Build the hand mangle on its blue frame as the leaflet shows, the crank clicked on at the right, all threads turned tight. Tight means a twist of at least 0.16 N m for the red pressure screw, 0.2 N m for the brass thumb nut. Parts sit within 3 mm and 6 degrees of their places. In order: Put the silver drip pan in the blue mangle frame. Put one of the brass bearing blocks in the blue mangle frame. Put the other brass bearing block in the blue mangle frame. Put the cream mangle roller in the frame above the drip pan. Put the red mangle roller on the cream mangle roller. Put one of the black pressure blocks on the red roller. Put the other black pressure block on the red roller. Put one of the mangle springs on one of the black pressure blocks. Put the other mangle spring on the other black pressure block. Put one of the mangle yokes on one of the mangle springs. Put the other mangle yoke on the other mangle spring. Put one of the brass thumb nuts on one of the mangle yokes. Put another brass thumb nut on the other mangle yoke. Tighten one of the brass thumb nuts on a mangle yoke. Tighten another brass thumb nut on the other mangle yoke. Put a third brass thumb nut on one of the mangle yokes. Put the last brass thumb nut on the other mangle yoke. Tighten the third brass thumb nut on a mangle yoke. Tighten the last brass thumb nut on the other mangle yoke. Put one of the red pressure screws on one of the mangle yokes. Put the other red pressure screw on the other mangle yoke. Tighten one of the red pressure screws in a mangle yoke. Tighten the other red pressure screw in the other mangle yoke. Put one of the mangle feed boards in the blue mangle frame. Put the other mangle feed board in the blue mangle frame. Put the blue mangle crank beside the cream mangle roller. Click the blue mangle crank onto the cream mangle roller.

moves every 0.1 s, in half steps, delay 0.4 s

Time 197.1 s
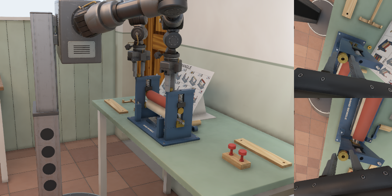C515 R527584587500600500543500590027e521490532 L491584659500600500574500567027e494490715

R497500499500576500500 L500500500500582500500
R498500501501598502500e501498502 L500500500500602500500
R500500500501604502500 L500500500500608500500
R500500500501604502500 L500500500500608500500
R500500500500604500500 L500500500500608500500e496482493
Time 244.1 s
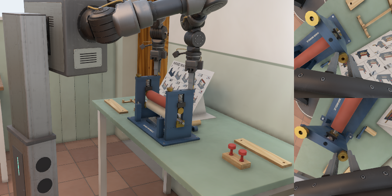C515 R552584600499600500557500582025e556487544 L516583671500600500560500580024e458493678

R502500499500616500500 L501500502500606500500e499496498
R502500499500618500500 L501500502500606500500
R502500499500618500500e501504497 L501500502500604500500e501498497
R502500499498616501500e497490503 L501500502500604500500e501502502
R502500499498616501500 L501500502500604500500e499502503
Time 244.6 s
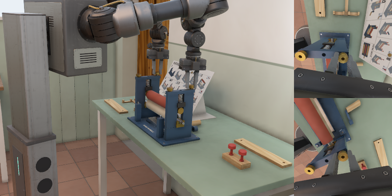C515 R552584600500600499600500501025e557492543 L516583671500600500600500508024e458488676

R502500499500614500500 L501500502500604500500e500500500
R502500499500616500500e500498500 L501500502500604500500e500502500
R502500499498616501500e497490503 L501500502500604500500e499502503
R502500499498616501500 L501500502500604500500e500500500
R502500499498616501500 L501500502500604500500e500498500
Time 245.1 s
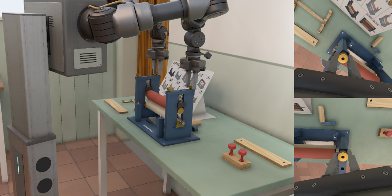C515 R552584600499600500549500413025e557493543 L516583671500600500564500423024e458488675

R502500499498616501500e499494503 L501500502500602500500e500498500
R501500497498616501500 L501500502500604500500e499498498
R501500497498616501500e500500500 L501500502500606500500e499500498
R501500497498616501500 L501500502500604500500e499502503
R501500497498616501500e499494503 L501500502500604500500e499502503
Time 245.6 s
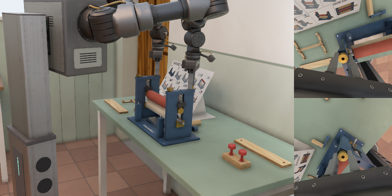C515 R552584600499600500449500414025e557492543 L516583671500600500476500403024e458488676

R501500497498616501500e498490501 L501500502500604500500
R501500497498616501500 L501500502500604500500
R501500497498616501500 L501500502500604500500
R501500497498610501510 L501500502500598500510
R501500497498572501509 L501500502500564500500e500492494
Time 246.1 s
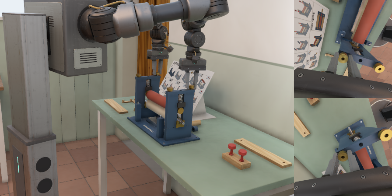C515 R552584600500600500400500503025e557492543 L516583671500600500407500464024e458487675

R501500497498528501500 L501500502500526500500
hold
hold
L497500499
hold
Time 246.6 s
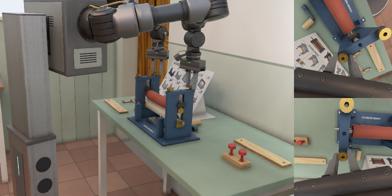C515 R552584599500600499436500577034e558495543 L516583672500600500407500538034e458484673

hold
hold
R500500500502454499500e497486499 L500500500500452500500
R498500501503406501500 L500500500500406500500
R498498501500386500500 L500500500500386500500
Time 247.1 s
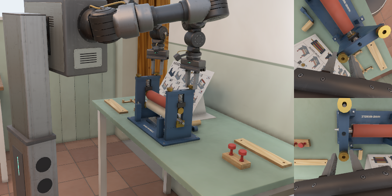C515 R552584599500600499436500577034e558495543 L516583672500600500408500538034e458484673

R500498500500384500500 L500500500500384500500
R500500500500386500500e496486506 L501500502500386500500
R500500500502386499500 L498500501500386500500
R500500500502384499500e495482504 L500498500500384500500
R500500500502384499500 L497500499501384502500
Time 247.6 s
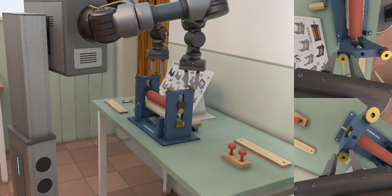C515 R552584600499600499400499502034e557492543 L516583672500600500411500455034e458489676

R498500501500384500500 L499500498501384502500
R500500500500384500500e494484506 L500500500500386500500e501508502
R500498500502384499500 L501500502502386499500e499494498
R497498499502384499500e498494501 L498500501502384499500e499494498
R497498499502384499500 L497500499500384500500e500498500
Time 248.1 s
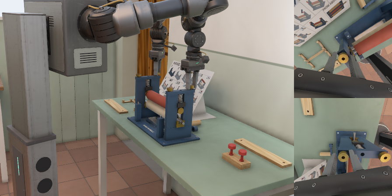C515 R552584600499600499449499414034e556488544 L516583672500600500496500400034e458496679

R500500500502386499500 L499500498500386500500e500500500
R500500500500386500500e499498503 L502500499500386500500e500502500
R500500500500384500500e505512496 L500500500500384500500e500502500
R500500500502384499500 L499500503500382500500e502502499
R500500500502384499500 L500500500500384500500e500500500
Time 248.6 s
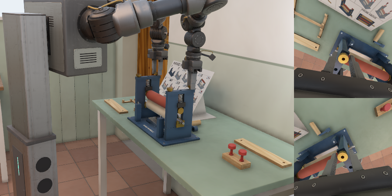C515 R552584600499600500540500409034e555485545 L516583672500600500578500438034e458495679

R499500498502384499500e500502500 L499500498500384500500e500500500
R498498501502384499500 L498498501500384500500e500500500
R500500500500384500500 L498498501500384500500e502502499
R500500500500384500500e501504502 L500500500500384500500e500500500
R500500500502384499500 L500500500500384500500e500500500
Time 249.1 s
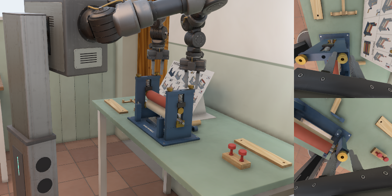C515 R552584600499600500599501490034e555486545 L516583672500600500593500538034e458496679

R500500500502382499500e501504497 L500500500500384500500e500502500
R500498500502384499500 L499500498500386500500e500500500
R499500498500394500478 L499500498500392500478
R498498501500432500500 L500498500500432500500
hold
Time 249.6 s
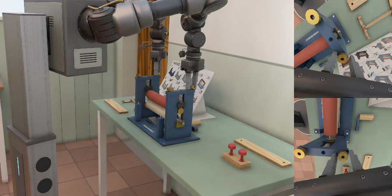C515 R552584600499600500557500582034e555486545 L516583672500600500512500599034e458496679

R499500498500500500500
R499500498500512500500 L498500501500510500500
R499500498498548501500 L498500501500548500500e499484496
R499500498498586501500 L498500501500586500500
R499500498498608501500 L498500501500608500500
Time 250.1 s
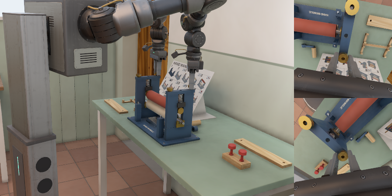C515 R552584600499600500510500599025e555484545 L516583671500600500462500593024e458497680

R499500498498614501500 L499500503500616500500
R500500500498616501500e503510497 L499500503500618500500e500468487
R500500500498616501500 L499500503500616500500
R500500500498616501500 L499500503500616500500e499482492
R500500500498616501500 L499500503500618500500e499490496
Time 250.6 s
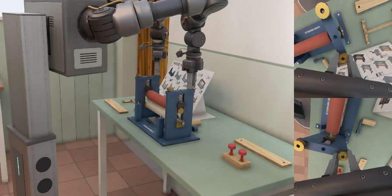C515 R552584600500600500581500559025e556488544 L516583671500600500544500590024e458493678

R500500500498616501500 L499500503500616500500e499496498
R502500499500618500500 L499500503500618500500e500500500
R502500499500616500500 L499500504500618500500e500500500
R502500499498614501500e500500500 L499500504500616500500e502500499
R502500499498616501500e499492503 L501500504500616500500e497500503
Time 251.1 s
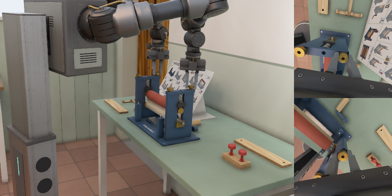C515 R552584600500600500591500458025e557491544 L516583671500600500600500506024e458488675

R502500499498618501500 L501500504500616500500e499502503
R504500499498616501500 L501500504500616500500e498498501
R504500499498616501500e498494501 L501500504500616500500e498498501
R504500499497616499500 L501500504500616500500e500500500
R504500499497614499500e501500502 L501500502500616500500e498500501
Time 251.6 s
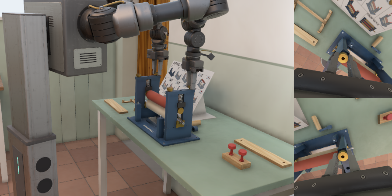C515 R552584600499600500508500400025e557492543 L516583671500600500554500416024e458489676

R503500497498616501500 L501500502500616500500e498498501
R503500497498616501500e499492503 L501500502500616500500e498500501
R503500497498616501500 L501500502500616500500e500500500
R501500497498616501500 L501500502500616500500e500500500
R501500497498616501500e501500502 L501500502500616500500e500500500
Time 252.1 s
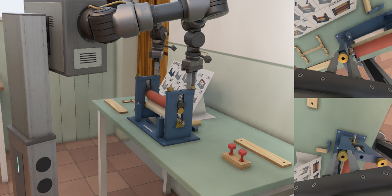C515 R552584600499600500417499444025e557493543 L516584672500600500453500412024e458488675

R501500497498616501500e498490505 L500500500500616500500
R501500497498616501500 L500500500500616500500
R501500497498608501510e502506499 L500500500500608500510
R501500497498570501509 L500500500500570500500
R501500497498528501500 L500500500500530500500
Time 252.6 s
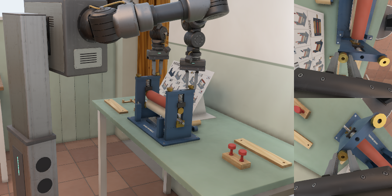C515 R552584600500600500406500535025e557492543 L516584672500600500401500487024e458487675

hold
R498500501
hold
hold
hold
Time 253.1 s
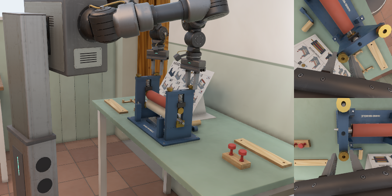C515 R552584599499600499437500578034e557493543 L516584672500600500408500540034e458484673

hold
R500500500502454499500 L500498500500452500500e499516511
R500500500502406499500 L500498500500406500500
R500498500500386500500e495484504 L498500501500386500500
R498498501500384500500 L498502501500384500500
R498500501500384500500e496484506 L500500500500384500500
R500500500500386500500 L500500500500386500500
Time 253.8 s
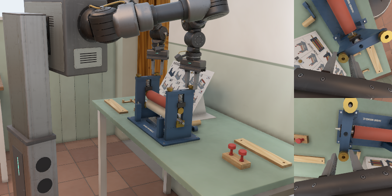C515 R552584599500600500410500544034e557493543 L516583672500600500400500497034e458487675

R500498500502384499500e494482506 L500500500500384500500
R499500498502384499500 L500500500500384500500
R500500500502384499500 L498500501500384500500e501514504
R500500500500384500500 L498500501500384500500e502502499
R500498500500384500500e501500502 L500500500500384500500e502502499
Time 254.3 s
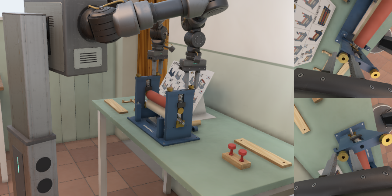C515 R552584600499600500417499444034e556488544 L516584672500600500454500411034e457494679

R498498501502384499500 L499500498500386500500e502502499
R500500500502384499500 L500500500500386500500e500500500
R500500500500386500500e500502500 L500498500500386500500e500500500
R498498501500386500500 L498498501500384500500e500500500
R498500501502386499500 L498500501500384500500e503498497
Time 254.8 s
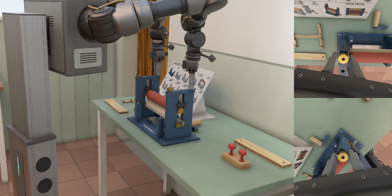C515 R552584600499600500509500400034e555486545 L516584672500600500554500416034e458496679

R500500500502384499500e499500498 L500500500500384500500e504500499
R500500500502384499500e504510494 L500500500500386500500e502504499
R499500498500386500500 L500500500500386500500e500500500
R499500498500384500500 L500500500500384500500e501496497
R500500500502384499500e501504497 L497500499500384500500e500502500
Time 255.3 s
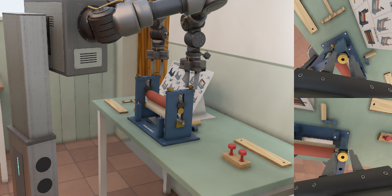C515 R552584600499600500591500459034e555486545 L516584672500600500600500506034e458496679

R500498500502384499500 L497500499500384500500e500502500
R500500500500384500500 L500500500500384500500e500500500
R500500500500386500500e502506499 L500498500500386500500e502500499
R500500500500384500500 L498500501500384500500e502502499
R500500500502394499478 L500500500500394500478e498498501
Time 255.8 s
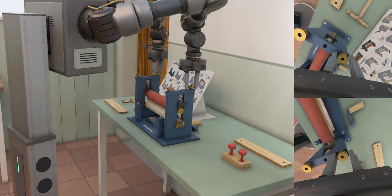C515 R552584599499600500586501551034e555486545 L516584672500600500552500585034e457496679

R498498501500434500500 L502498499500434500500
hold
R500500500500500500500 L498500501500500500500
R499500498500512500500 L498500501500512500500
R499500498500548500500 L498500501500546500500e499484496
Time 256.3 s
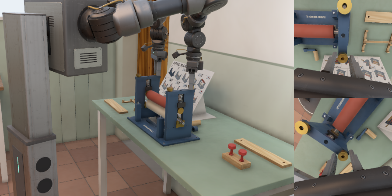C515 R552584600500600500513500599033e555485545 L516584671500600500465500594026e458496679

R499500498500586500500 L498500501500586500500
R499500498498608501500 L498500501500608500500
R499500498498614501500 L498500501500614500500
R500500500498616501500 L499500503500618500500
R502500499498616501500 L499500503500618500500
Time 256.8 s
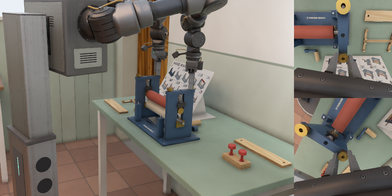C515 R552584600500600500551500586025e555487545 L516584671500600500505500600025e458494678

R502500499498616501500 L499500503500616500500e500488494
R502500499498616501500 L499500503500616500500e499496498
R502500499498616501500 L499500504502616499500e499494498
R502500499500614500500e501504497 L499500504502616499500e501498497
R502500499500616500500e498490501 L499500504502618499500e500502500
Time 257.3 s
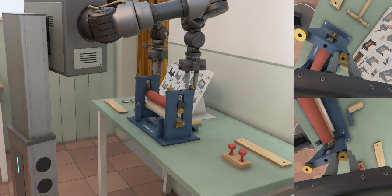C515 R552584600500600500600500508025e557492544 L516584671500600500584500554025e458489676

R502500499498616501500 L499500504500618500500e501504502
R502500499498616501500 L501500504500616500500e500500500
R502500499498616501500e500500500 L501500504502618499500e500498500
R502500499498616501500e498492501 L501500504501618497500e499500503
R502500499498616501500 L501500504499616498500e499500503
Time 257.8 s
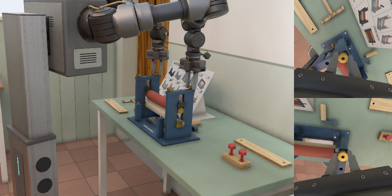C515 R552584600499600500556500417025e557492543 L516584671500600500589500454025e458489676

R502500499497616499500 L501500504500618500500e500500500
R502500499498616501500e499494503 L501500502500616500500e500500500
R501500497498616501500 L503500501500616500500e500502500
R501500497498616501500e501500502 L503500501500618500500e499500498
R501500497498616501500 L503500501500618500500e498498501
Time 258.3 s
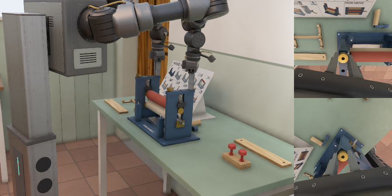C515 R552584600499600500455500411025e557493543 L516584671500600500503500400025e458488676

R501500497498616501500e498492505 L503500501500616500500e499500503
R501500497499616503500 L500500500500616500500e500500500
R501500497499616503500 L500500500500616500500
R501500497499616503500e502510499 L500500500500616500500e501486491
R501500497498608501510 L500500500500610500510
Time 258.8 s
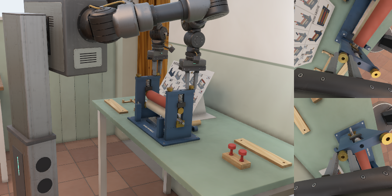C515 R552584600500600500400500506025e557492543 L516584672500600500409500458025e458489676

R501500497498570501508 L500500500500570500509
R501500497500530500500 L500500500500528500500
R500500500
hold
L498498501500500500500
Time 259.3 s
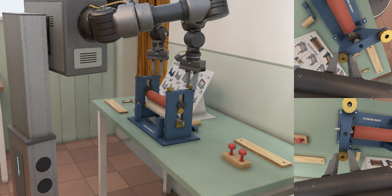C515 R552584600500600499436500577032e558495543 L516584672500600500408500538035e458485673

hold
L500500500
hold
hold
hold
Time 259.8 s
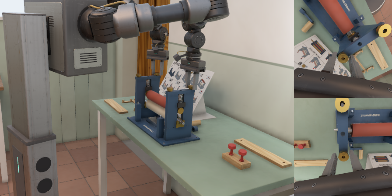C515 R552584600500600500438500579033e558495543 L516584672500600500409500541034e458485673

R500500500500454500500 L498500501500454500500
R500500500500406500500e497486503 L498500501500406500500
R500500500500384500500 L500500500500384500500
R498498501500384500500 L500500500500384500500
R498500501500386500500e496486506 L500500500500386500500
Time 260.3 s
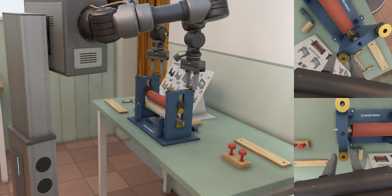C515 R552584599500600500422500563033e558495543 L516584672500600500402500519034e458486674

R500500500502384499500 L500500500500384500500
R500500500502386499500 L498500501500386500500
R500498500500384500500e495482504 L498500501500384500500
R498498501500384500500 L500500500500386500500e503512501
R498500501500384500500 L500500500500386500500e500502500
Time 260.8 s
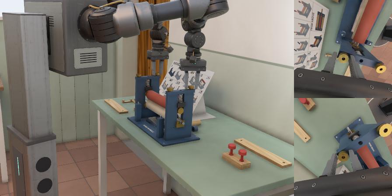C515 R552584600500600500407500463033e557491544 L516584672500600500435500424034e458493678

R499500498502386499500 L500498500502386499500e503500497
R499498498502384499500e500496500 L499500498500384500500e501502497
R499500498500384500500 L499500498500384500500e501496497
R500500500500384500500 L500500500500384500500e501496497
R501500502502386499500e498496501 L498500501500384500500e500500500
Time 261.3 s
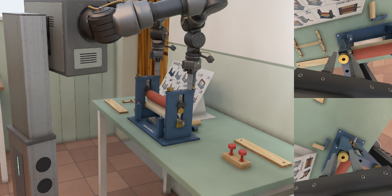C515 R552584600499600500476500403033e555487545 L516584672500600500524500403034e458496679

R498498501502386499500e504512494 L498500501500384500500e500502500
R499500498500386500500 L500498500500386500500e500500500
R500500500500384500500 L500498500500386500500e502502499
R500500500502384499500e502502499 L500500500500384500500e499502498
R498498501502384499500 L498502501500384500500e501496497
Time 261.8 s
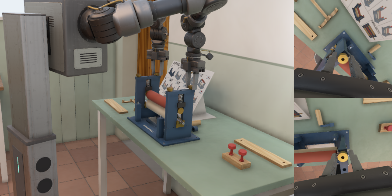C515 R552584600500600500573500431033e555487545 L516584672500600500597500474034e458496679

R500500500500384500500 L500500500500384500500e501498497
R500500500500384500500e499498503 L499498498500386500500e500502500
R500500500501384502500e504512494 L500500500500384500500e500502500
R500500500501386502500 L498500501500384500500e500498500
R500500500502386499500 L500500500500384500500e502502499
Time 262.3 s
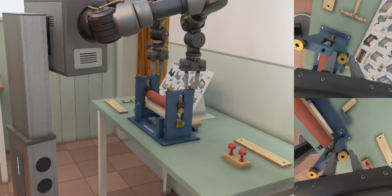C515 R552584600500600499592500540033e555485546 L516584672500600500562500578034e458496679

R500500500502394499479 L500500500500394500478e500500500
R498498501500434500500 L498500501500434500500
R498498501
L498500501500500500500
R499500498500510500500 L498500501500512500500
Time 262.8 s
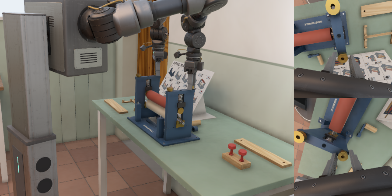C515 R552584600499600500517500599029e555485546 L516584672500600500468500595033e458496679

R499500498500538500500 L498500501500544500500
R499500498500566500500 L498500501500578500500
R499500498500584500500 L499500503500598500500e501474489
R499500498498590501500 L499500503500604500500
R500500500498590501500 L499500503500606500500
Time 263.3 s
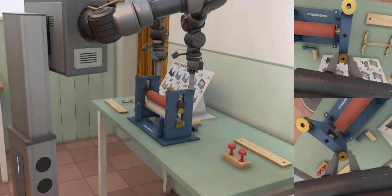C515 R552584600499600500531500595026e555485545 L516584671500600500485500599026e458496679

R500500500498590501500 L499500503500608500500
R500500500498592501500 L499500503500608500500
R500500500498592501500e502508499 L499500503500608500500e499494498
R500500500498592501500 L499500503500608500500e499502503
R500500500498590501500 L499500503500608500500e500500500
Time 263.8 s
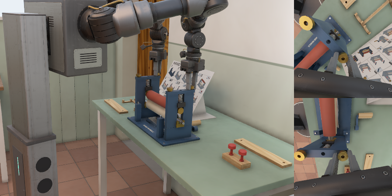C515 R552584599500600500586500551026e556489544 L516584671500600500565500576026e458490676

R500500500500590500500 L499500503500608500500e500498500
R503500501500592500500 L499500503500608500500e500498500
R503500501500592500500 L501500502500608500500e499502503
R503500501500590500500 L501500504500606500500e500502500
R503500501500592500500e501504497 L501500504500608500500e498498501
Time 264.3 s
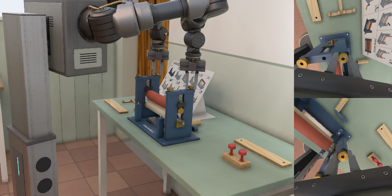C515 R552584599500600500596500470026e557491544 L516584671500600500599500489026e458489676

R503500501500592500500e498490501 L501500502500606500500e498500501
R504500499498590501500 L501500502500606500500e497500503
R504500499498590501500 L501500502499606498500e499498503
R504500499500592500500 L501500502499606498500e499498503
R504500499500592500500e500498500 L501500502500606500500e499502503
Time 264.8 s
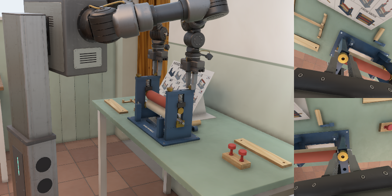C515 R551584600500600500542500409026e557492543 L516584671499600500547500412026e458489675

R504500499498590501500e497488503 L501500502500606500500
R504500499498590501500 L501500502500606500500e499496498
R504500499497592499500 L501500502500608500500e499502503
R503500497497590499500 L501498502500604500500e499502503
R501500497498582501500e498496501 L501498502500596500500e500498500
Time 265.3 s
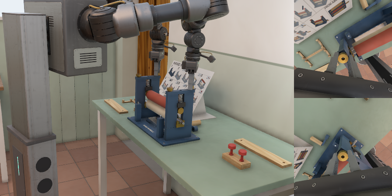C515 R551584600499600500461500408026e557492543 L516584671500600500454500411026e458488675

R500500500500572500500e497488503 L500500500500586500500e500502500
R500498500500558500500 L502500499500570500500
R501498502500546500500 L500500500500554500500
R501498502500534500500 L500500500500538500500
R501498502500524500500 L500500500500526500500
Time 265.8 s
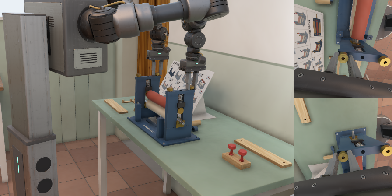C515 R552585599500600500406500465024e557492543 L516584672500600500401500487025e458489676

R501498502500514500500 L500500500500516500500
R501498502500508500500
hold
hold
R501498502500504500512 L500500500500502500511
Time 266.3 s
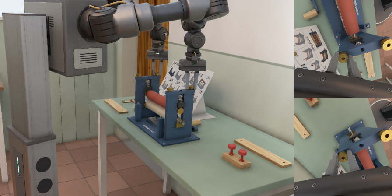C515 R552584599499600500401499485024e557493543 L516584672500600500401500512025e458487675

L500498500
hold
L500498500500502500500
hold
hold
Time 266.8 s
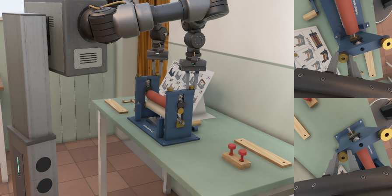C515 R552584599499600500401499486028e557493543 L516584672500600500401500512036e458487675

hold
R500498500
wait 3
R500490500500500500510 L498482501
R500478500 L492464503
R497464499e494472496 L475442508500498500500
R496458499e490460495 L454430514500494500500
